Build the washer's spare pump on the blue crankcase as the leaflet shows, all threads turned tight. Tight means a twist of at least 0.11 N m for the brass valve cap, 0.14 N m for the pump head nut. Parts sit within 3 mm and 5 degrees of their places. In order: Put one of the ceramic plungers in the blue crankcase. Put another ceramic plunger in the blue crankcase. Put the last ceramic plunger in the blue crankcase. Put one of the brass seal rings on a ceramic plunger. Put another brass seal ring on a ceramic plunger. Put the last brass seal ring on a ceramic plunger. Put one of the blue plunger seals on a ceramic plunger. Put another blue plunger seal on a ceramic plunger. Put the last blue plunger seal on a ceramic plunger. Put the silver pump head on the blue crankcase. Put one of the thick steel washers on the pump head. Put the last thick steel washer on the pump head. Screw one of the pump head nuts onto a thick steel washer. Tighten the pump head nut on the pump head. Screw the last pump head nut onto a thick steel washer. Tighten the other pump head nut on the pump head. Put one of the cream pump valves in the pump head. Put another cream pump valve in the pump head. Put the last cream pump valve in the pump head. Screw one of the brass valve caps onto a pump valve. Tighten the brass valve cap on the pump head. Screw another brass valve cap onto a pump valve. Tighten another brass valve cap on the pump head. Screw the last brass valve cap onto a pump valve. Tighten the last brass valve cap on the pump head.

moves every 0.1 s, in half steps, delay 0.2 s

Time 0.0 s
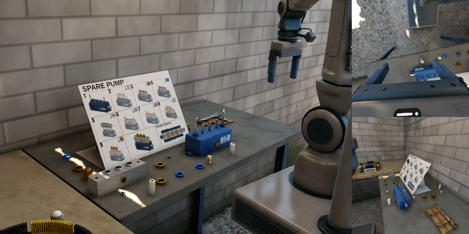C519 R588567555499600500420499440110e596479473

hold
B505500500
B518500500
B535500500
B549500500
B554500500
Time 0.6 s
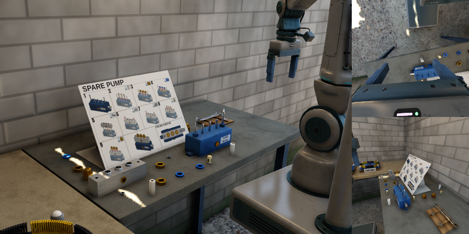C519 R586567558499600500420499440110e595479475

B549500500
B535500500
B517500501
hold
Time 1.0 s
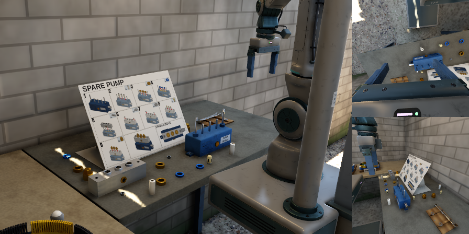C519 R573567575500600500420499439110e583479491

hold
hold
hold
hold
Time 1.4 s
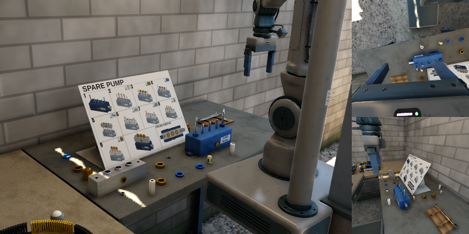C519 R572567576499600500420499439110e580479494

hold
hold
hold
R494520498
R486544495
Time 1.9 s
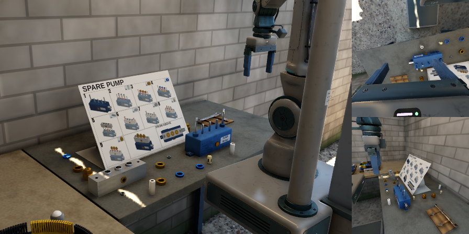C519 R572567576499600500420499439110e580479494

R474582491500502500500
R465610490500504500500
R459630488500506500500
R457638486500508500460
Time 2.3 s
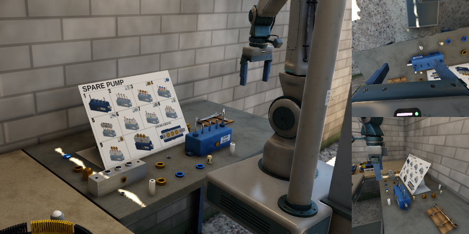C519 R568578575499600500420499440110e578479497

R457640486502508500460
R457636486502508500460
R461622488500506500460
R467604489500504500500
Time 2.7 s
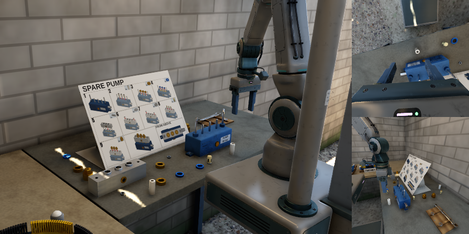C519 R560605572500600500417500444070e566482510

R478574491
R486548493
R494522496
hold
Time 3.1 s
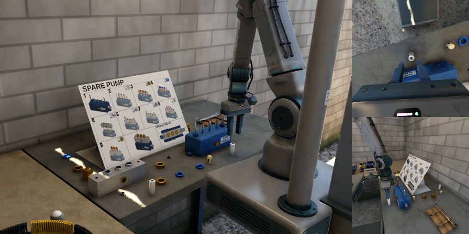C519 R554624570500600500415500447031e555490525

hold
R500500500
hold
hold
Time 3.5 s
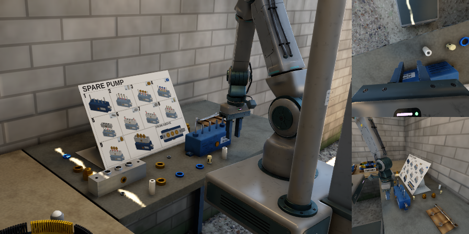C519 R554626569500600500416500446031e554491527

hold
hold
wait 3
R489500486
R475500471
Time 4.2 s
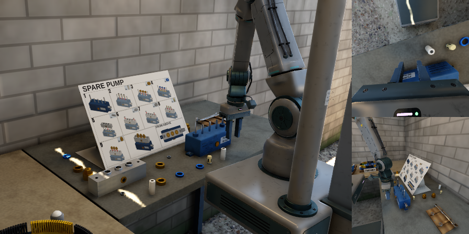C519 R554626569500600500415500447031e554491527

R460502454
R453502446
R462502452
R472500467
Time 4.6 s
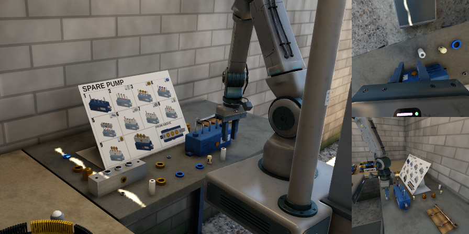C519 R548626563500600500415500447031e553490524

R487500485
hold
R500500498
hold
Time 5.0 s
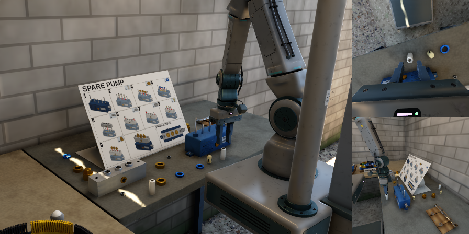C519 R544627557500600500415500447031e550489520

hold
R500512500
R502526500
R504542500
R502546500
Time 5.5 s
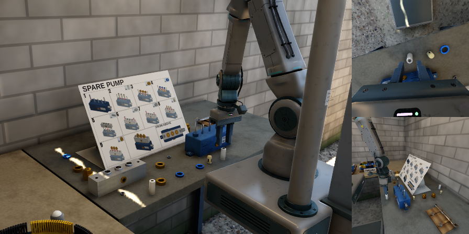C519 R544628557500600500415500447031e550489520

R502540498
R500528498
R500516500
hold
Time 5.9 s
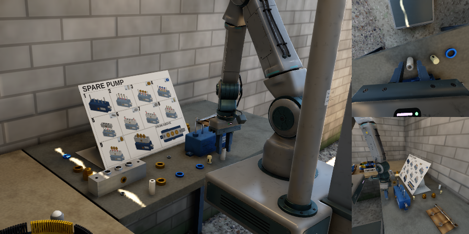C519 R544636557500600500415500447031e548494529

hold
hold
R500500500500500500481
hold
hold
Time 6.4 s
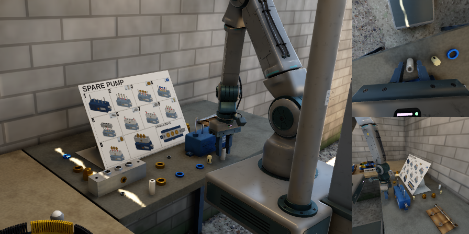C519 R544637557500600500415500447031e548495531

hold
hold
R502500500500500500496
hold
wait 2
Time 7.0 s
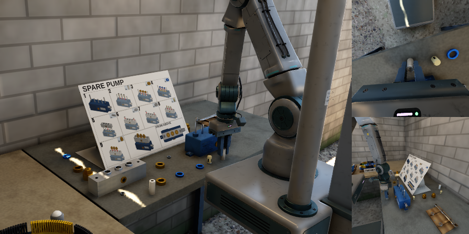C519 R544638557500600500415500447016e548495531

R498482502
R498462510500502500500
R497438530500518500500
R496426550500536500500
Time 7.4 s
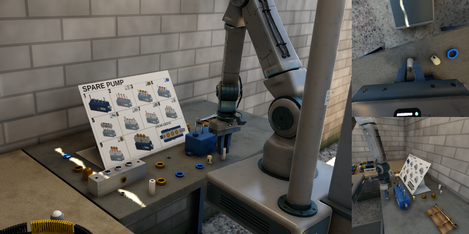C519 R544636557500600500415500447016e548495530

R493426564500562500500e486484453
R493434562502580500500
R493444558502592500500
R495450554502594500500
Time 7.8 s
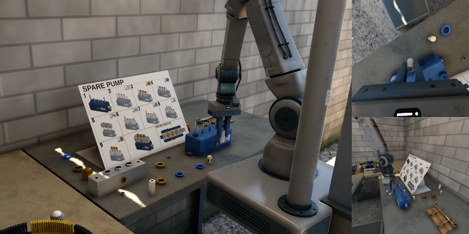C519 R543622567500600500403500475016e548490520

R497452556500594500500
R495450558500592500500
R493448562500582500500
R493450560502566500500
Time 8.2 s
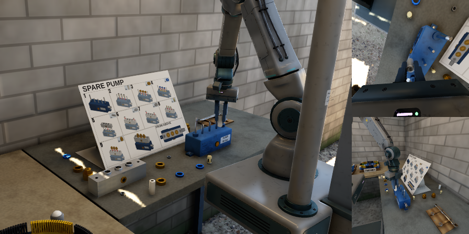C519 R542612578500600500407500538016e543490516

R494462550502540500500
R498474534500520500500
R499486516
R500494506
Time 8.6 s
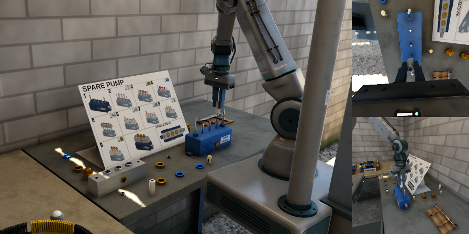C519 R540603589500600500429500570016e538493517

hold
hold
R502520498
R502536496
R502546496
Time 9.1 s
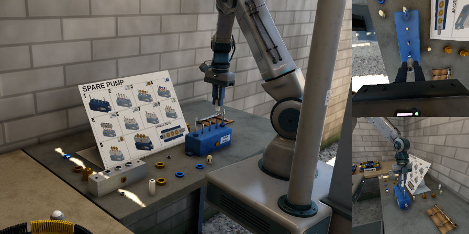C519 R540602590500600500430500572016e538494518

R500544500
R500540500
R500536500
R500534500e485516515
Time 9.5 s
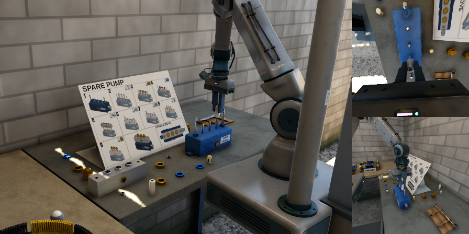C519 R541609590500600500430500572016e536496522

R500534500
R500532500
R500526500
R500516500
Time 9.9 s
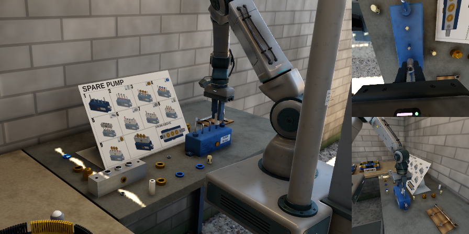C519 R541617590500600500430500572016e533500525

hold
hold
hold
R500500498500500500511
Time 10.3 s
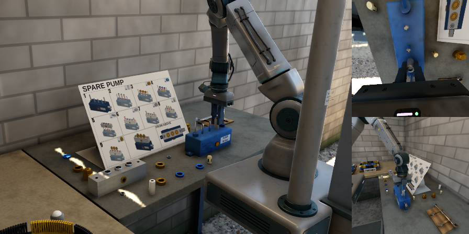C519 R541620590500600500430500572016e532501527

hold
hold
hold
hold
hold
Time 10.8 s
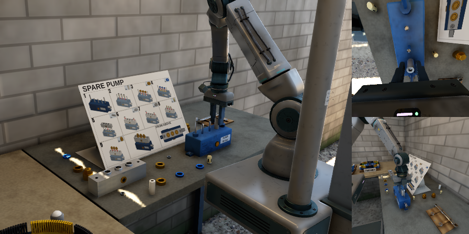C519 R541620590500600500430500572027e532501527

R500480500
R498460498
R493444482
R488446461
R477464425
R467490395
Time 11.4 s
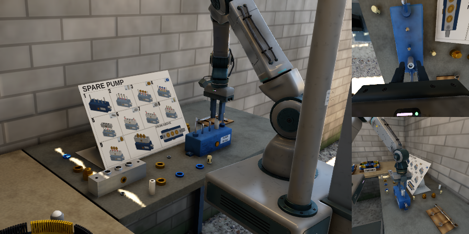C519 R540614589500600500430500572027e534498523

R458512374
R454522370500500500500
R448524370
R442526373500498502504
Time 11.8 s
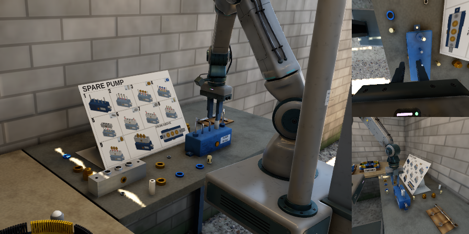C519 R534611570500600500430500571027e539490508

R436526375
R430526379e489500438
R423526383
R417526386500498500500
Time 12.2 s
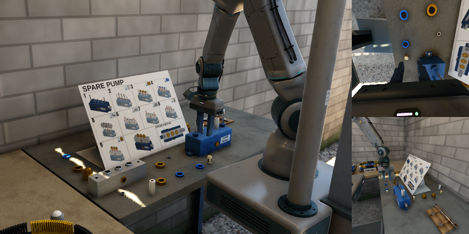C519 R524616544500600500429500571031e542486495

R413528388
R409526392
R405526398498498502500
R403524404
